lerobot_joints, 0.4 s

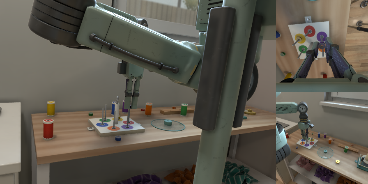R joints -85 104 75 135 69 91 43, 534 80 103, -1 0 -100, -100 9 1, 18. Torso joints 618. Base. Camera -125 406 280, 86 -47 -18, -46 -88 9
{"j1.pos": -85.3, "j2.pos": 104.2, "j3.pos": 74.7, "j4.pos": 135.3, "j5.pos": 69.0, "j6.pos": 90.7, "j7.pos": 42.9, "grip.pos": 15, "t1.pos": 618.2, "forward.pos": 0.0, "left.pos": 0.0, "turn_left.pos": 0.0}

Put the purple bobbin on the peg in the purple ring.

{"j1.pos": -85.2, "j2.pos": 103.7, "j3.pos": 75.5, "j4.pos": 135.7, "j5.pos": 69.9, "j6.pos": 90.1, "j7.pos": 42.7, "grip.pos": 12, "t1.pos": 618.1, "forward.pos": -0.1, "left.pos": -0.2, "turn_left.pos": 0.0}
